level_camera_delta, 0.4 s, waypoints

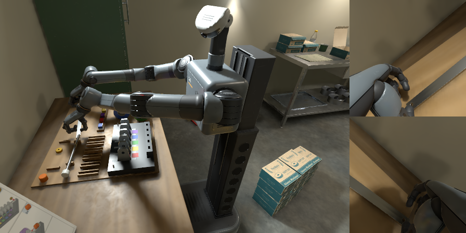R -572 644 1046, 0 100 -1, -95 0 -31, 16, tips 18 24 107, 26 69 109, 6 44 75, -13 40 67. L -482 640 782, 2 100 -7, 95 0 32, 16, tips 17 -23 108, 26 -69 109, 6 -44 75, -13 -40 67. Base. Camera 673, 1 56 83, 100 -2 0

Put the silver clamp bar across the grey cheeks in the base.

R500522499500500500501t500500500i500500500m500500500r500499500 L500525498497500499499t500500500i500500500m500500500r500500500 B500500500
